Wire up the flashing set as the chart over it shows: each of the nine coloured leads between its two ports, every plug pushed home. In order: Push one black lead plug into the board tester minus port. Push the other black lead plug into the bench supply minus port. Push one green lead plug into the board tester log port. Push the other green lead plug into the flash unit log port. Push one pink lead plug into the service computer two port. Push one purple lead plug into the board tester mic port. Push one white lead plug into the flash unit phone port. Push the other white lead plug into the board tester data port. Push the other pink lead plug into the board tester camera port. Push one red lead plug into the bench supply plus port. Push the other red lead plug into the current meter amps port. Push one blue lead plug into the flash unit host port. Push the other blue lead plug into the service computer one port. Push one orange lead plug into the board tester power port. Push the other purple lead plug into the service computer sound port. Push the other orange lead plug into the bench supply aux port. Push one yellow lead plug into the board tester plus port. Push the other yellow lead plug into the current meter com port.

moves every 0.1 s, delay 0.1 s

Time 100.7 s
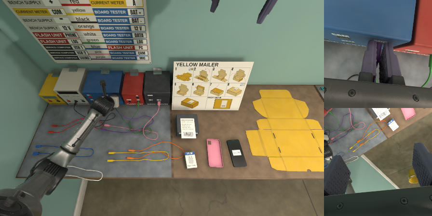C561 R546547339500600500590500457094e559517261 L435678365500571570600500500009e398647260

L500493514504500500500
hold
L500493513
L500494510
L500496506
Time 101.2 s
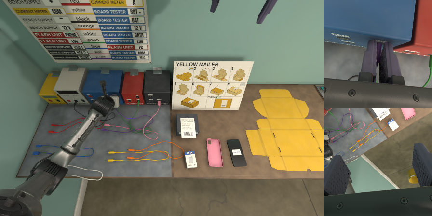C561 R546547339500600500590500457094e559517261 L435678365500570571600500500009e398647260

L500497502
L500499499
L501500498e503504494
Le503503496
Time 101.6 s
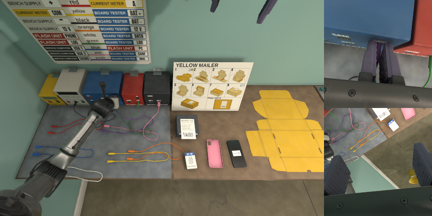C561 R546546339500600500590500457094e559517260 L435678364500568573600500500009e398648257

hold
hold
L500500498500500500513
hold
hold
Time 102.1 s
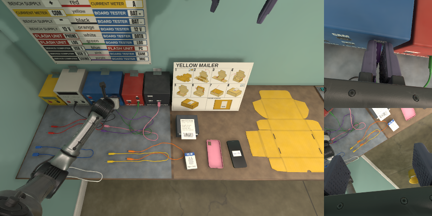C561 R546546339500600500590500457094e559517260 L435678364500568574600500500009e398648257

hold
hold
hold
L500497497
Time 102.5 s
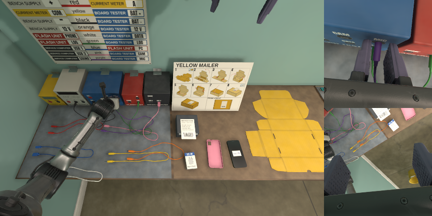C561 R546546339500600500590500457094e559517260 L435678364500568573600500500023e398648257

L500490492
L492486482500496500500
L479487471500490501500e492503472
L467493461500485502500e494505461
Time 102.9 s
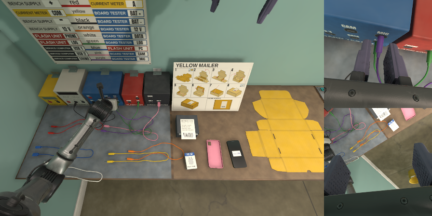C561 R546546339500600500590500457094e559517260 L432674358497568573600500504023e396648254

L461498458501482503500e496505456
L459500458501481503518e499504455
L458501458501480502500e501503455
L457502457502480502500e503501455
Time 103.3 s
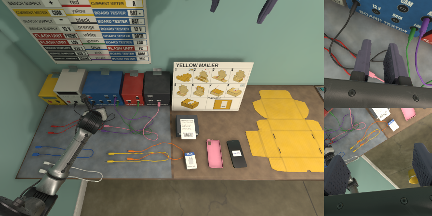C561 R546546339500600500590500457094e559517260 L416672341476567571596504529023e394650236

L457502457502481503500e505499455
L458502457502481503500
L458502457502480502500
L458502457502480502500
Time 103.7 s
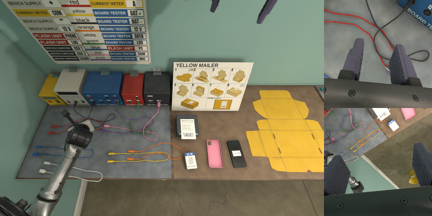C561 R546546339500600500590500457094e559517260 L399673323456564563584505554041e395649218

L458501456502481503500e511495463
L459502456502481503500e513495465
L459504456502481503500e514495468
L459507457502481503500
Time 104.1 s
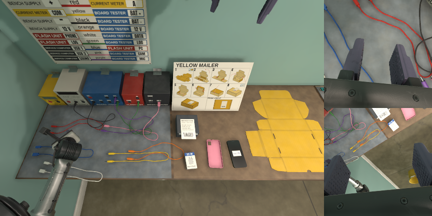C561 R546546339500600500590500457094e559517260 L381673304438560550566505575041e399647202

L460511457503481502500
L461515457503480502500
L462519458503480502500
L464522460503481502500
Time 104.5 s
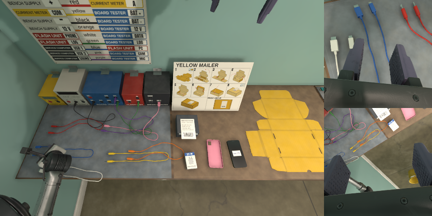C561 R546546339500600500590500457094e559517260 L364679286424557533542504591041e405644191

L466524462503483502500
L472523468502485502500
L481518477501489502500
L490510488501494501500
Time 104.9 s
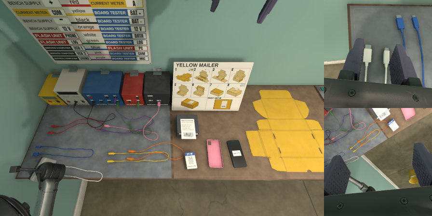C561 R546546339500600500590500457094e559517260 L351688271417553516519501598041e410644187

L496504495
hold
hold
hold
L500506501500500500487
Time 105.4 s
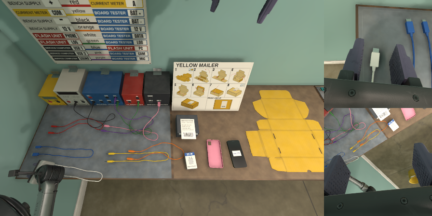C561 R546546339500600500590500457094e559517260 L349690269416553514516500599041e411645187

L499513502
L500518502
L500519502
L500517501e505505506
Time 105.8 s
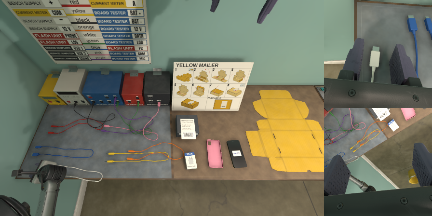C561 R546546339500600500590500457094e559517260 L349694270416553514516500599040e411646189

L500512500e505504505
L501507500
hold
hold
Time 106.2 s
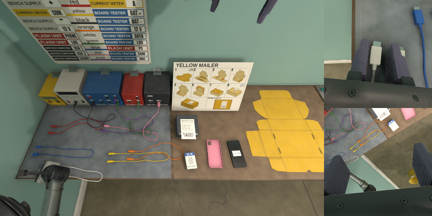C561 R546546339500600500590500457094e559517260 L349700270416553514516500599028e413647191

L500500500500500499473
hold
L500499500500500500500
hold
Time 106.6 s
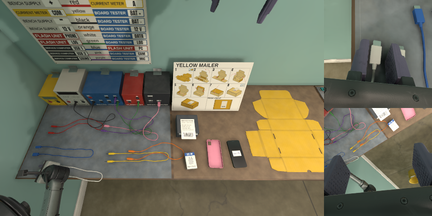C561 R546546339500600500590500457094e559517260 L349700270417553514516500599022e413647191

hold
hold
hold
hold
L500492500
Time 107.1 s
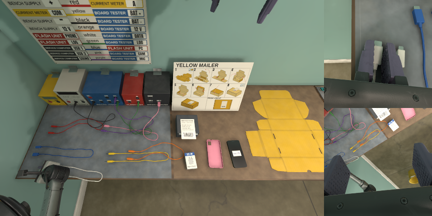C561 R546546339500600500590500457094e559517260 L349700270416553514516500599015e413647191

L503482502500501500500
L512472511500506500500
L523466521500511500500
L532465527500514500500
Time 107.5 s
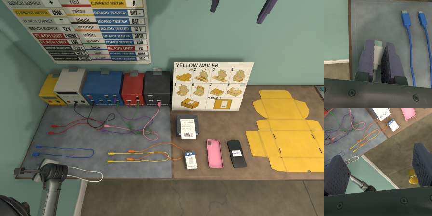C561 R546546339500600500590500457094e559517260 L352691273417553518522500598015e412646189

L536468531500516500500
L539472533499518500500
L541476535499518500500
L543482537500518500500
